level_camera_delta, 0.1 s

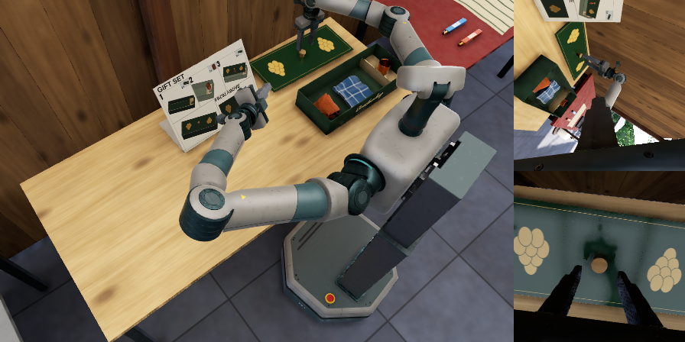R 278 1348 1438, 0 100 0, 81 0 58, 60. L 75 1033 900, 35 33 88, -45 -76 47, 0. Base. Camera 1435, 4 87 49, 100 -4 0

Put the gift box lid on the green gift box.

R499507500 L500500500 B500500500
